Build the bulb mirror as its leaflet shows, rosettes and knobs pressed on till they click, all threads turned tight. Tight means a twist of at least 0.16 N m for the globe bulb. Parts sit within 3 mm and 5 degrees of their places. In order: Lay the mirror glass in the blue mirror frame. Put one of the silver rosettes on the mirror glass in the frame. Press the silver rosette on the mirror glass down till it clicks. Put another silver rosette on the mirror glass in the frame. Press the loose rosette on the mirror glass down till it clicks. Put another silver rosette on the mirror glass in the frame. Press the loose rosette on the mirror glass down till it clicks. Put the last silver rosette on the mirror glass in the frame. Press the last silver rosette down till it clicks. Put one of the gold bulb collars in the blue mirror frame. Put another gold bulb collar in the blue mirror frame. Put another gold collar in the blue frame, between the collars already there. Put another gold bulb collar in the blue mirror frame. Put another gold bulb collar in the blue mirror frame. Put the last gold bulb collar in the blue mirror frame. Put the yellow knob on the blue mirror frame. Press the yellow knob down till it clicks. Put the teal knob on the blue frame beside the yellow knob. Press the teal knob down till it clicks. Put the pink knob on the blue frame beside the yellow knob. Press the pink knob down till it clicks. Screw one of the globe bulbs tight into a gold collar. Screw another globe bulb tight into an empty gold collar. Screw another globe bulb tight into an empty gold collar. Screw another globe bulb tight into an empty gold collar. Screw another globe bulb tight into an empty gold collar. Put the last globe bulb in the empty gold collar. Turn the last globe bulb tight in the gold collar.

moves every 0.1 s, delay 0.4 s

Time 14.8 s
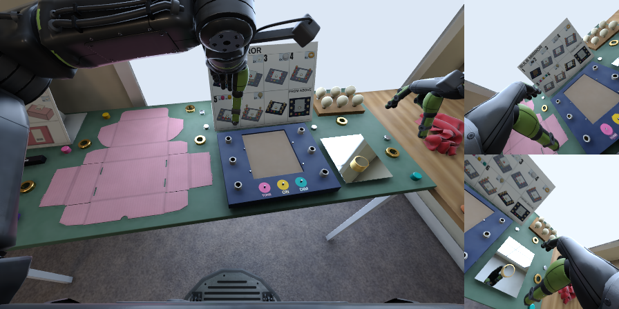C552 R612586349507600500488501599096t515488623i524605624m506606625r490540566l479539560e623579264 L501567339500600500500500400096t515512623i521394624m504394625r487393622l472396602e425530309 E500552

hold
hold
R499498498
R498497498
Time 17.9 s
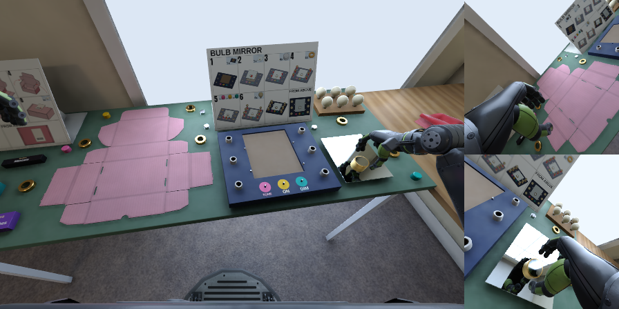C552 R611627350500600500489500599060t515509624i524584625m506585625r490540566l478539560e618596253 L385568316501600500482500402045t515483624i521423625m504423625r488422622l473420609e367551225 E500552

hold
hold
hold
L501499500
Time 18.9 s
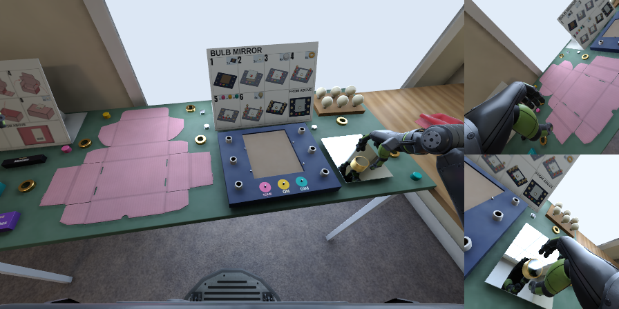C552 R611628350500600500489500599060t515509624i524584625m506585625r490540566l478539560e618596253 L380568315500600500481500402045t515483624i521423625m504423625r488422622l473420609e367551224 E500552

R500504501
R500508502
R500512502
R500514500t500506500i500494500m500494500
R500510499t500512500i500488500m500488500
R500505499t500512500i500488500m500488500
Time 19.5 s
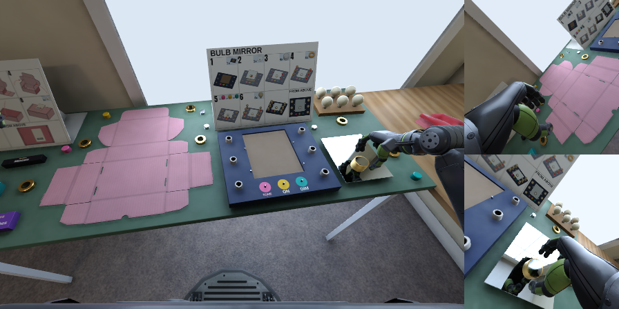C552 R611629351500600500489500599060t515509624i524584625m506585625r490540566l478539560e618597253 L380568315500600500481500402045t515483624i521423625m504423625r488422622l473420609e367551224 E500552

Rt500511500i500488500m500491500
R500501499t500499500i499500500m500499500
Rt501517496i499493498m500491497r500500498l501500498
Rt503535488i498484495m500483493r500500497
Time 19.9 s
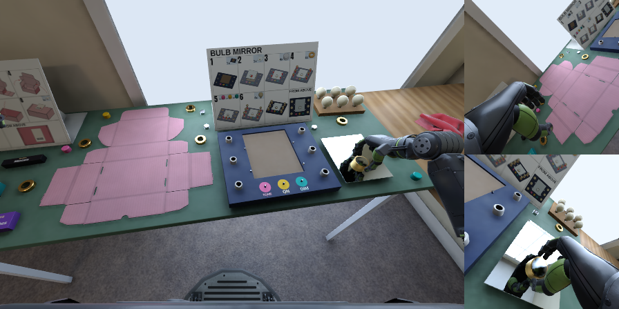C552 R611634351500600501489499599046t515517624i524576625m506578626r490540566l478539560e617599253 L380568315500600500481500402045t515483624i521423625m504423625r488422622l473420609e367551224 E500552

Rt505546480i498477493m499477490l501500497
Rt505542482i498479494m499478491r500500497
R501504499t505538484i498481494m500478492r500500497l500500498
Rt505538483m500478492r500500497l500500498
Rt505539482i498480494m500477492r500500497l500500498
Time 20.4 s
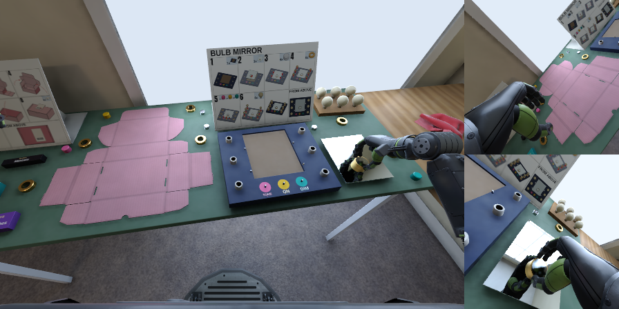C552 R611634351500600501489499599036t515522624i524572625m506574625r490540564l479539558e617599253 L380568315500600500481500402045t515483624i521423625m504423625r488422622l473420609e367551224 E500552

Rt505540481m499477491r500500497l501501498
R500503499
R500496498t504538483i497482494m499479492r500501497l500501498
R499487498t504534486i497485495m500481493l500500498
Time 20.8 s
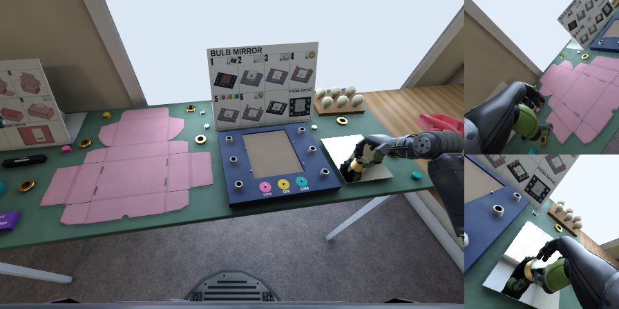C552 R611633352500600501490499599030t515526623i524568624m506573625r490540561l479540555e617599253 L380568315500600500481500402045t515483624i521423625m504423625r488422622l473420609e367551224 E500552

R494472500t504529489i497488496m500484494l500500498
R485462502t504524492i497490497m500486495r499501499l500501498
R471468501t505522493i497491497m499487495l500501499
R461481501t504519494i498493498m500488496r500501499
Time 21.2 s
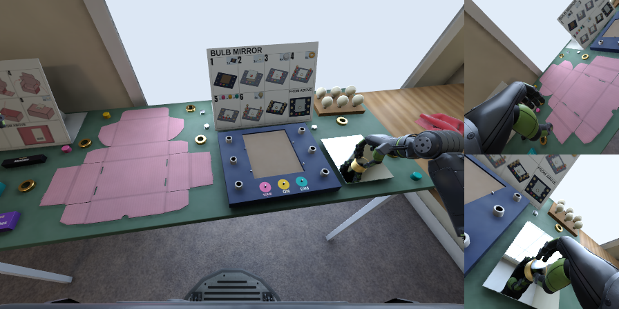C552 R611633351500600500490500599029t514526623i525567625m506572625r490540558l479541553e617598253 L380568315500600500481500402045t515483624i521423625m504423625r488422622l473420609e367551224 E500552

R456494501t499483506i501508503m500505504r500499507l501498506
R458497501500499501500
R474498500 L501499500
R492499500
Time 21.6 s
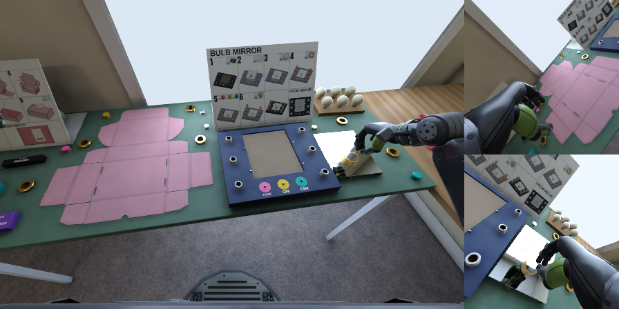C552 R601620351500600500489500599000t517546617i522558622m506560621r490541557l478541551e618596256 L380568315500600500481500402045t515483624i521423625m504423625r488422622l473420609e367551224 E500552

Rr500500502l500500502
Rt500498500i500502500m500502500r500500502
R505500501t500486500i500514500m500514500r500500502l500500502
R512500504t500483500i500517500m500518500
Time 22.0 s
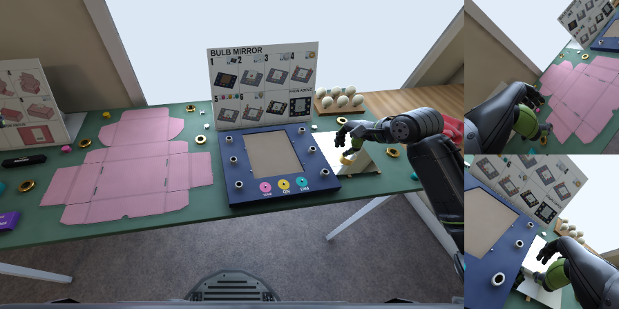C552 R588619351500600500489499599023t515528624i523566625m506566625r490540563l479539557e614599260 L380568315500600500481500402045t515483624i521423625m504423625r488422622l473420609e367551224 E500552

R522502509t500485500r500500501
R531504512
R529511511500501499500
R521518508
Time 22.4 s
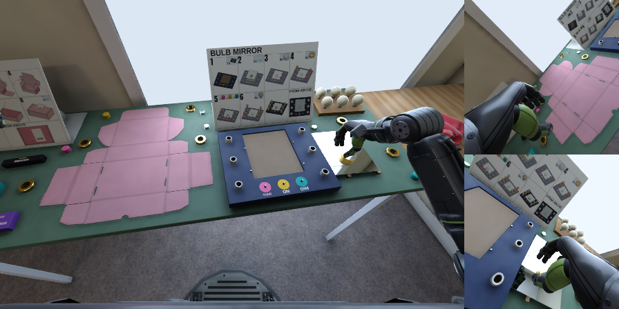C552 R589619352499600500488500599039t515520624i523574625m506574625r490540565l479539559e614599261 L380568315500600500481500402045t515483624i521423625m504423625r488422622l473420609e367551224 E500552

R510518503500500500500
R504511500
R501504500
hold
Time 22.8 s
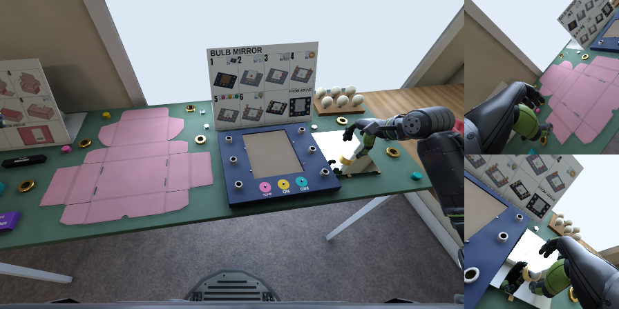C552 R600623357500600500489500599060t515509624i523584625m506584625r490540566l479539559e615597262 L380568315500600500481500402045t515483624i521423625m504423625r488422622l473420609e367551224 E500552

hold
hold
hold
R500500499
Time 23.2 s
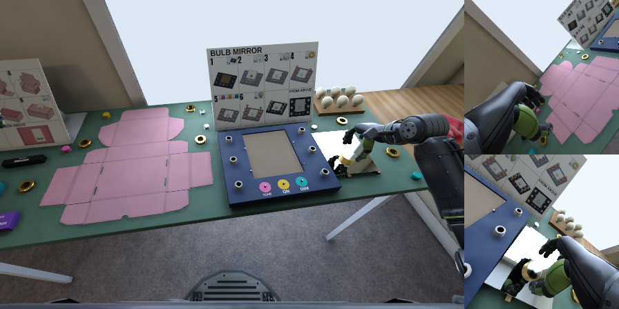C552 R602627358500600500489500599060t515509624i523584625m506584625r490540566l479539559e614598261 L380568315500600500481500402045t515483624i521423625m504423625r488422622l473420609e367551224 E500552

R501502499
R502504500
R502505500
R501505500
R501505500
R502505500
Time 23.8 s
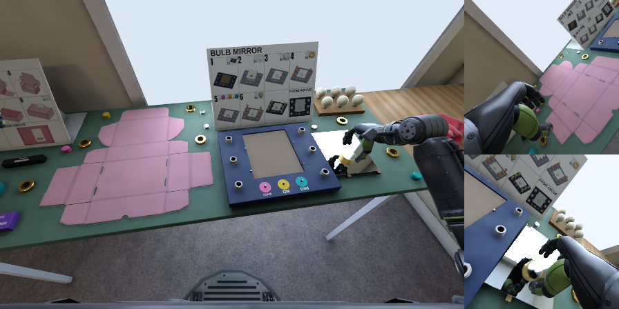C552 R602628358500600500489500599060t515509624i523584625m506584625r490540566l479539559e614598261 L380568315500600500481500402045t515483624i521423625m504423625r488422622l473420609e367551224 E500552

R502505499
R501505499
R500504500
R500505500
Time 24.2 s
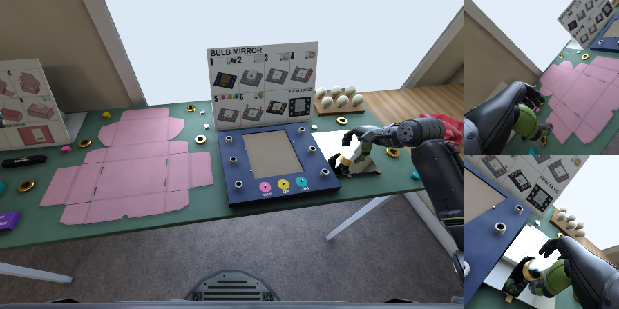C552 R602630358500600500489500599060t515509624i523584625m506584625r490540566l479539559e614599261 L380568315500600500481500402045t515483624i521423625m504423625r488422622l473420609e367551224 E500552

R501505499
R501505499
R501504500
R500504500
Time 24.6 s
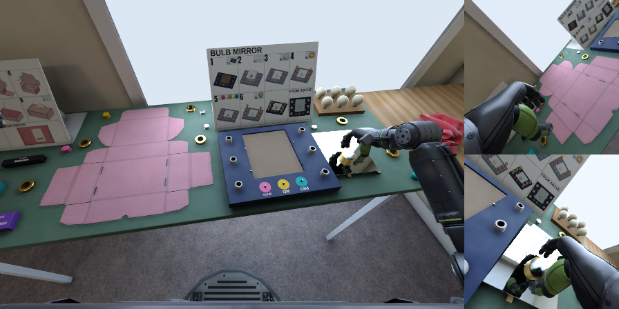C552 R602633358500600500489500599060t515509624i523584625m506584625r490540566l479539559e613600260 L380568315500600500481500402045t515483624i521423625m504423625r488422622l473420609e367551224 E500552

R500503499
R500502499
R501501500
R501502500
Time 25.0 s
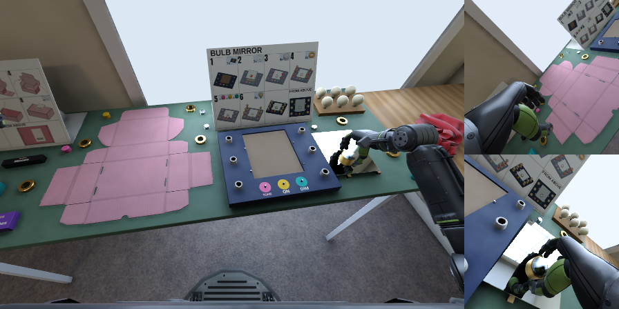C552 R603635358500600500489500599060t515509624i523584625m506584625r490540566l479539559e613600260 L380568315500600500481500402045t515483624i521423625m504423625r488422622l473420609e367551224 E500552

R500502499
R500499499
Rm501501500
Rm501500500
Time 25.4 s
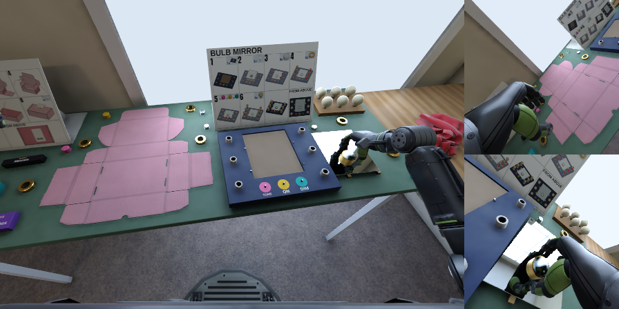C552 R603636358500600500489500599060t515509624i523584625m506584625r490540566l479539559e613601260 L380568315500600500481500402045t515483624i521423625m504423625r488422622l473420609e367551224 E500552

hold
hold
hold
R501499500t500508500i500492500m500493500
R502498501t500513500i500488500m500488500
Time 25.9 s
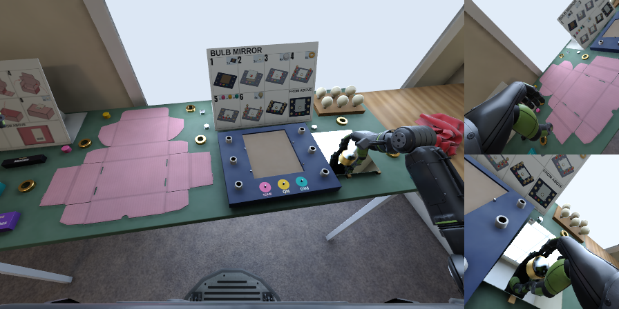C552 R603636358500600500489500599060t515509624i523584625m507584625r490540566l479539559e613601260 L380568315500600500481500402045t515483624i521423625m504423625r488422622l473420609e367551224 E500552

Rt500512500i500488500m500488500
Rt500510500i500489500m500488500
Rt501507499i500497500m499497499
Rt502526493i499489497m499489495r500500497l500500498
Rt505544484i498481494m499482492
Rt505546481i497477493m499479491r500500497l501500497
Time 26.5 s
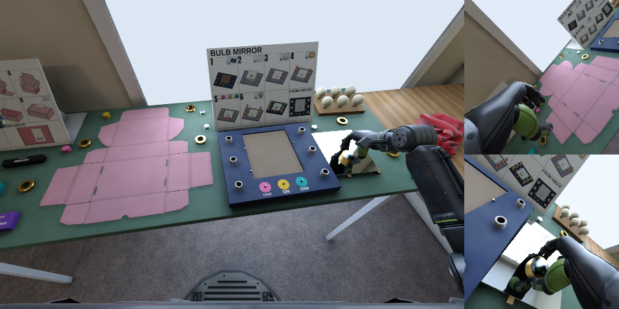C552 R603636358500600500489500599043t515517624i524575625m507575626r490540566l479539559e613601260 L380568315500600500481500402045t515483624i521423625m504423625r488422622l473420609e367551224 E500552

Rt505547480i497474492m499476491r500500497
Rr500500497l501501498
Rr500500497l501501498
Rr500500497l500500498
Rl500500498
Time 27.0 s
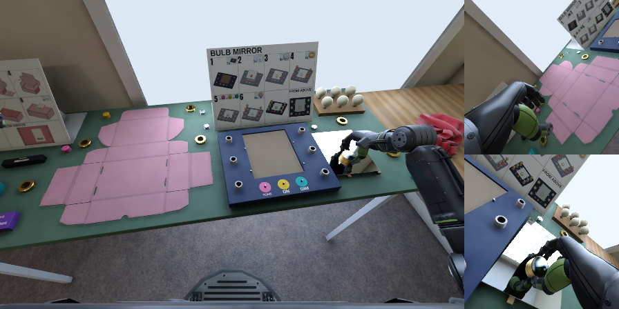C552 R603636358500600500489500599039t515520624i524574625m506574625r490540563l479539557e613601260 L380568315500600500481500402045t515483624i521423625m504423625r488422622l473420609e367551224 E500552

R501498500r500501497l500500498
R502495500
R504490500l500501498
R504485500
R501481500r500501499
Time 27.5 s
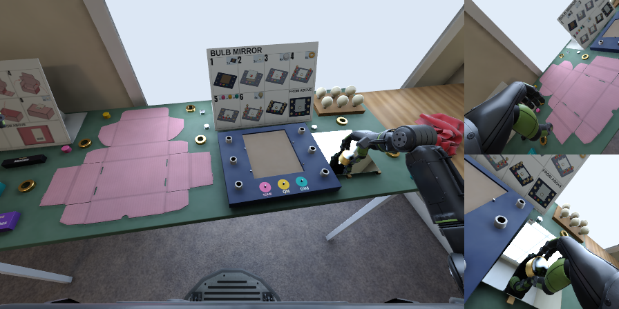C552 R603636358500600500489500599039t515520624i525573625m505574625r490540559l479540554e613601260 L380568315500600500481500402045t515483624i521423625m504423625r488422622l473420609e367551224 E500552

R497477500
R486473499
R475472497i496474492r499501499l500501500
R465480497501499500500
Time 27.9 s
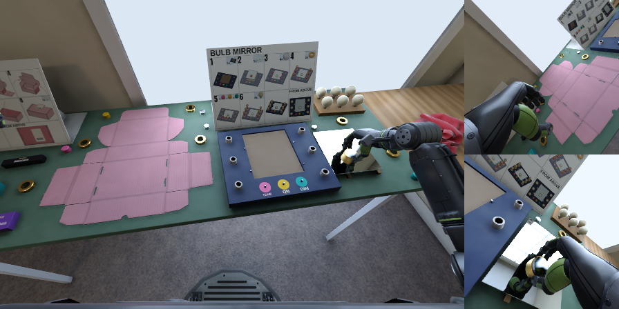C552 R604633358500600500489500599039t515520624i525574625m505574625r490541557l478541552e613599261 L380568315500600500481500402045t515483624i521423625m504423625r488422622l473420609e367551224 E500552

R459490497
R456495496500499500500
R457495496500499500500
R457496496501498501500
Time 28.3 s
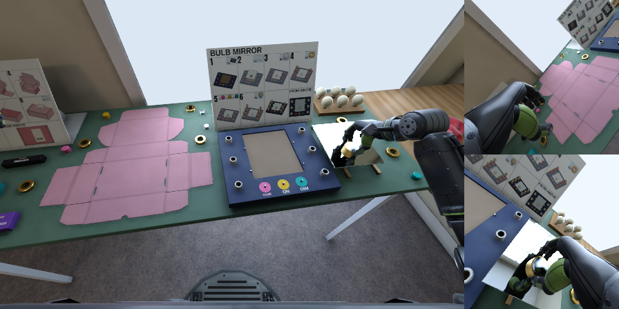C552 R598623358500600500489500599039t515520624i524574625m505574625r490542556l478541551e614597263 L380568315500600500481500402045t515483624i521423625m504423625r488422622l473420609e367551224 E500552

R457495497
R457495496
R457495496501499500500
R457496496501498500500
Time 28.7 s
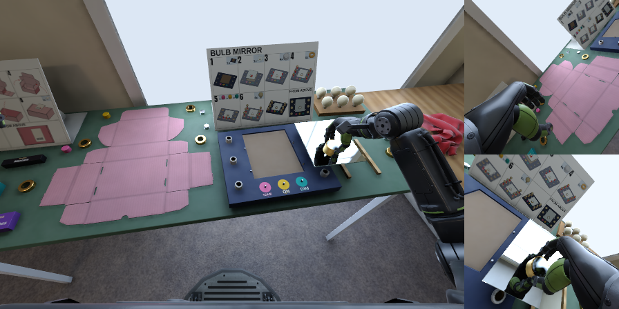C552 R580620356500600500488500599039t515520624i524574625m505574625r490542556l478542551e609601267 L380568315500600500481500402045t515483624i521423625m504423625r488422622l473420609e367551224 E500552

R457496496
R458495496
R460498496501499501500
R469507497t504546480i497473492m501476491r500501500
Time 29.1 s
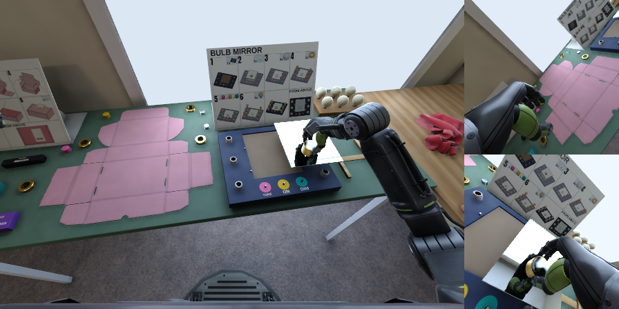C552 R561619355500600501486499599039t515520624i524574625m505574625r490542556l478542551e602605272 L380568315500600500481500402045t515483624i521423625m504423625r488422622l473420609e367551224 E500552

R479515497
R490514498500499500500
R498508499
hold
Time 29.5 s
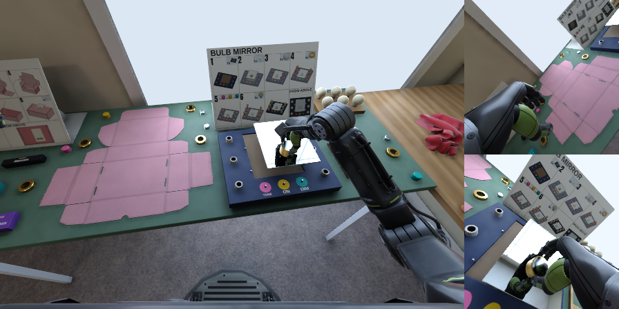C552 R543619354500600501484499599039t515520624i524574625m505574625r490542556l478542551e591608279 L380568315500600500481500402045t515483624i521423625m504423625r488422622l473420609e367551224 E500552

hold
hold
hold
hold
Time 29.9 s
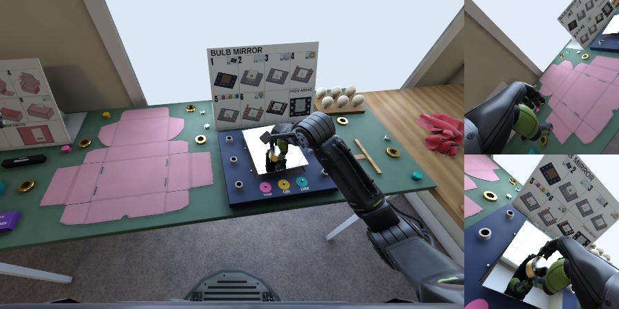C552 R537625353500600501483499599039t513520624i524574625m506575625r490543556l478542551e588610278 L380568315500600500481500402045t515483624i521423625m504423625r488422622l473420609e367551224 E500552

R501498499
hold
Rt508546480m500475490
hold
R501497498
hold
R501498499
R501498500501501500500
R500499499500504500500
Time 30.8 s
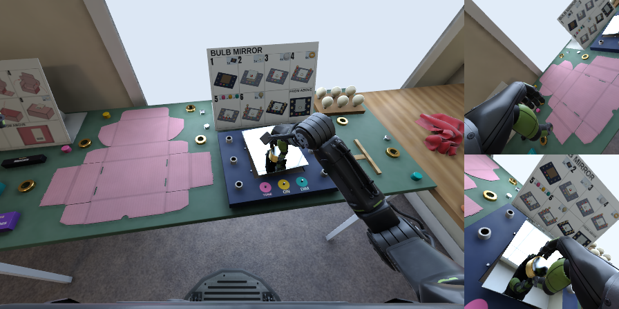C552 R537625353499600501483499599039t513520624i524574625m507575625r490543556l478542551e588610278 L380568315500600500481500402045t515483624i521423625m504423625r488422622l473420609e367551224 E500552

R498501499500506501500
R499505500500505501500
R500508499500503501500
R500507499
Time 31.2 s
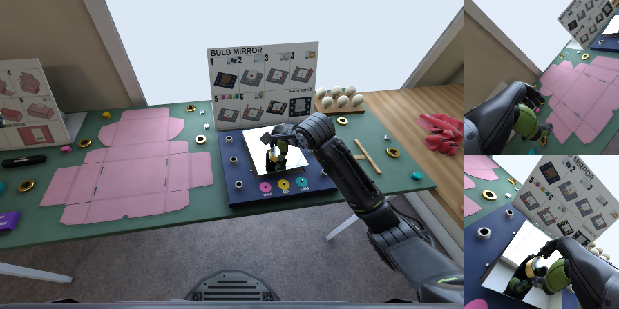C552 R537625353500600501485499599039t514520624i524574625m508575625r490543556l478542551e588610278 L380568315500600500481500402045t515483624i521423625m504423625r488422622l473420609e367551224 E500552

R500505499t508547479
hold
R501499499
hold
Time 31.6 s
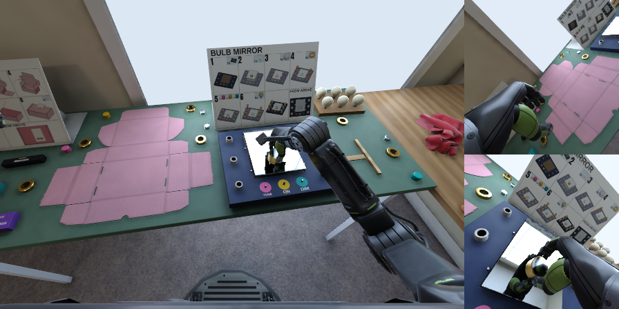C552 R536628353499600500491500600039t514520624i524574625m508575625r490543556l478542551e586612277 L380568315500600500481500402045t515483624i521423625m504423625r488422622l473420609e367551224 E500552

hold
R501501499501500499500
R501504498502499499500
R501505498
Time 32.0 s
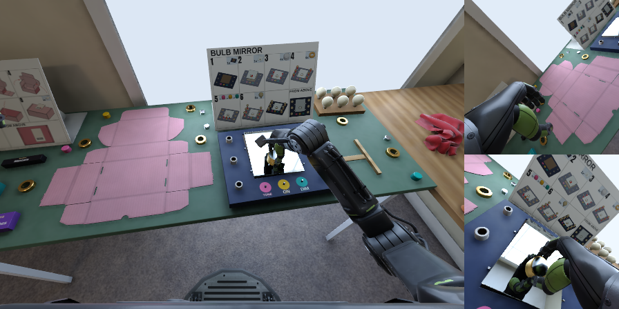C552 R536630353498600500491500600039t515520624i524574626m508575625r490543556l478542551e586613276 L380568315500600500481500402045t515483624i521423625m504423625r488422622l473420609e367551224 E500552

R501504499
R501505499
hold
hold
R501499499
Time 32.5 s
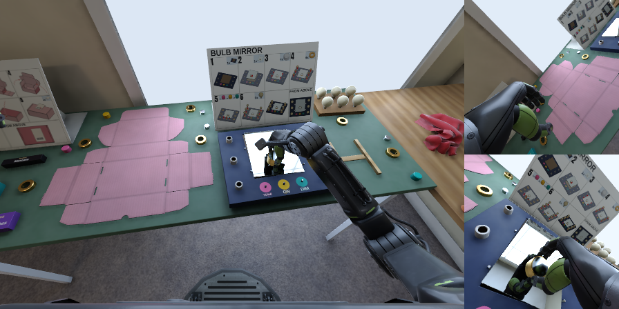C552 R536631353499600502490498599039t515520624i524574626m508575625r490543556l478542551e587613276 L380568315500600500481500402045t515483624i521423625m504423625r488422622l473420609e367551224 E500552

R501495498
R501494499500498500500
R500495499501497500500
hold
hold
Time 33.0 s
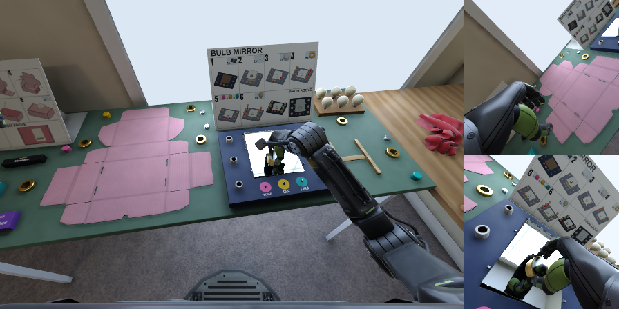C552 R536631353499600502490498599039t515520624i524574626m508575625r490543556l478542551e586613276 L380568315500600500481500402045t515483624i521423625m504423625r488422622l473420609e367551224 E500552

R501497499
hold
hold
R501501500500499501500
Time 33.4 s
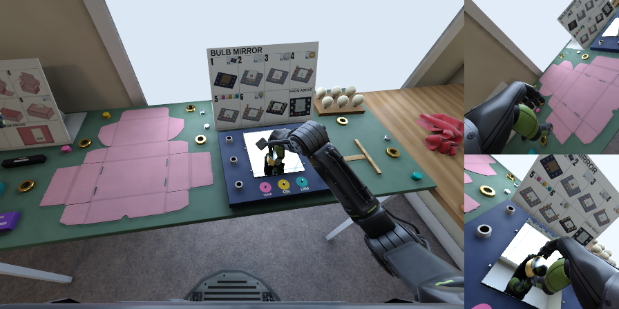C552 R536630353500600502487498599039t515520624i524574626m508575625r490543556l478542551e587612276 L380568315500600500481500402045t515483624i521423625m504423625r488422622l473420609e367551224 E500552

R502504500
R502504500500499500500
R501502499
R501500499
hold
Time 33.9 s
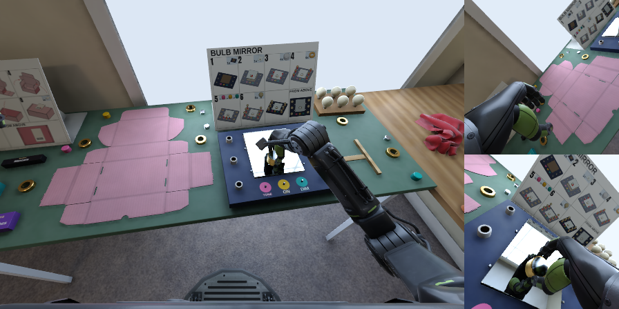C552 R536630353499600501487498599039t515520624i524574626m508575625r490543556l478542551e587612276 L380568315500600500481500402045t515483624i521423625m504423625r488422622l473420609e367551224 E500552

hold
R501500499t503525493i498486497m499487496
Rt501500500i500499500m500499500
R501499499t500498500i500502500m500502500
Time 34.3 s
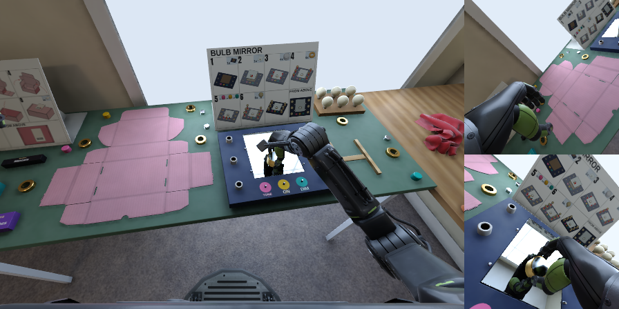C552 R536632353499600501486499599039t515520624i524574626m508575625r490543556l478542551e587613275 L380568315500600500481500402045t515483624i521423625m504423625r488422622l473420609e367551224 E500552

Rt500497500i500504500m500504500
Rt500490500i500510500m500510500r500499502l500499501
Rt500489500i500511500m499511500r500500504l501498505
R501497499t500494500i500505500m499505500r500499504l500499503
R501493499t499500500i499500500m499499500l501499505
R501489500r500497504l501499504
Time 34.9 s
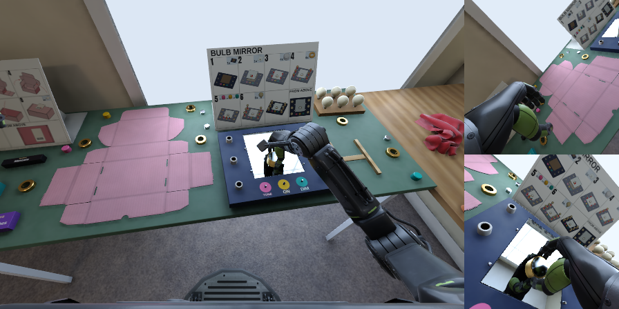C552 R536632353499600501486499599045t516517624i524576626m507577626r490543556l478542551e587613275 L380568315500600500481500402045t515483624i521423625m504423625r488422622l473420609e367551224 E500552

R501486501500502500500t500507500i500496500m500494500r500498506l501499504
R503479506499507500500t500512500i500489500m500488500
R506474511499512500500t500511500m500487500
R506478513499514500500t500509500m500494500
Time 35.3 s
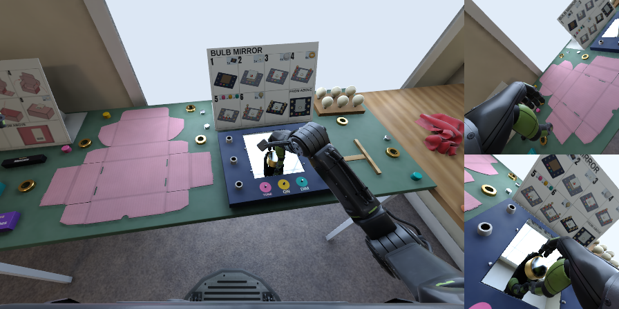C552 R536631353499600501486499599062t515508624i524585626m506585626r490542560l478540555e587612275 L380568315500600500481500402045t515483624i521423625m504423625r488422622l473420609e367551224 E500552

R506486511500513499500t500503500i500494500m500496500
R504492507500508499500t500503500
R503496503500504500500t501509498i500493498m500493498r500500499
R502498500500502500500t500501500i500499500m500499500r501500500
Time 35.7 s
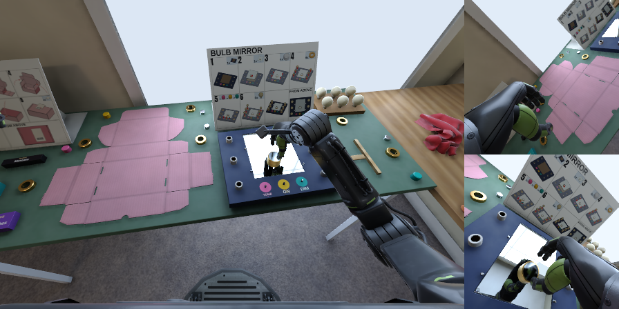C552 R537622356499600501496499600041t515519625i524575626m506574626r490540566l479539559e585610281 L380568315500600500481500402045t515483624i521423625m504423625r488422622l473420609e367551224 E500552

Ri500501500m500501500r501500500
Rr500500501
R500499500r499500500
B501500499
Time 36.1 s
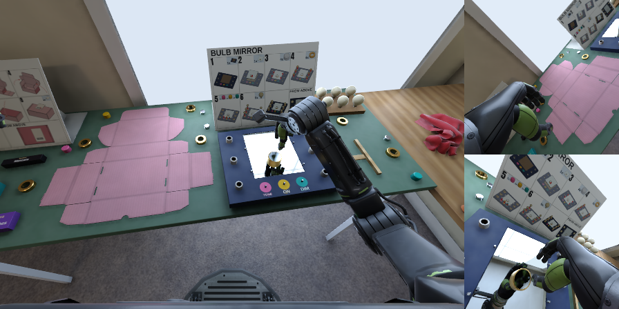C552 R539619359500600500509500600030t515524624i524569626m506569625r490540566l479539559e581608285 L380568315500600500481500402045t515483624i521423625m504423625r488422622l473420609e367551224 E500552

B508497495
B520492486
B533486476
R504503505 B543481469
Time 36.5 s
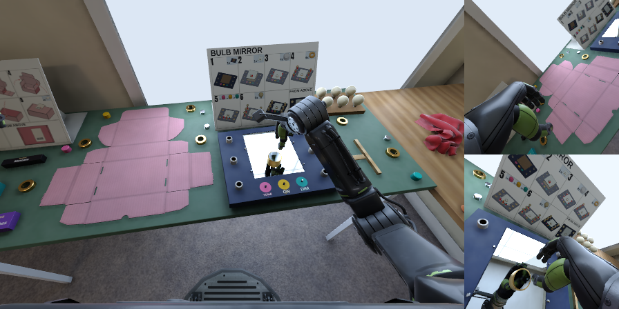C552 R539619359500600500510500600031t515524625i524570626m506570625r490540566l479539559e581608285 L380568315500600500481500402045t515483624i521423625m504423625r488422622l473420609e367551224 E500552

B548479466
B547480467
B541483471
B530488478
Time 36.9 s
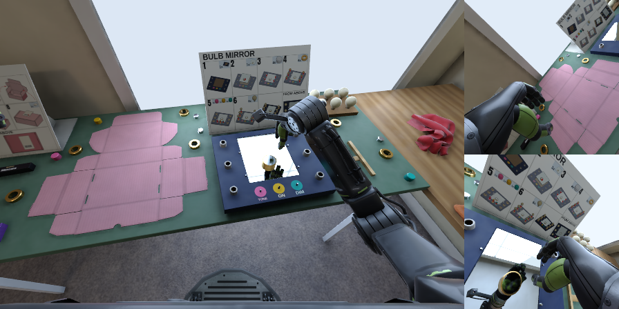C551 R539618361501600501510499600031t515524625i524570626m506570625r490540566l479539559e582608288 L381568315500600501482501402045t515483624i521423625m504423625r488422622l473420609e368551227 E500552

B516493488
hold
hold
hold
